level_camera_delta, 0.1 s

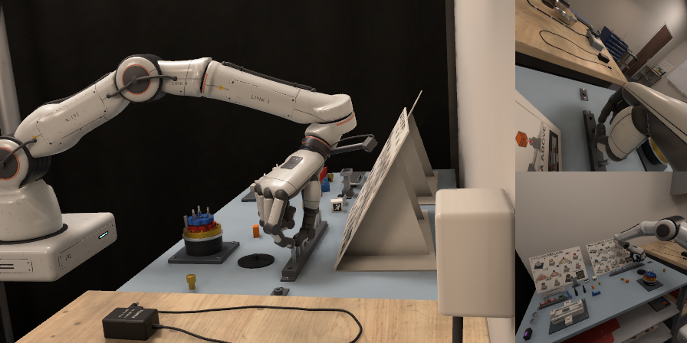R 33 378 1146, -9 99 -8, -77 -12 -63, 0, tips 25 55 155, 27 78 157, 9 62 98, -14 57 88, -30 57 79. Base. Camera 424, -2 19 98, 100 9 0

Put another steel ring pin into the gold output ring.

R500489500t501505498i501496498m500500496r500501496l500501497 B500500500
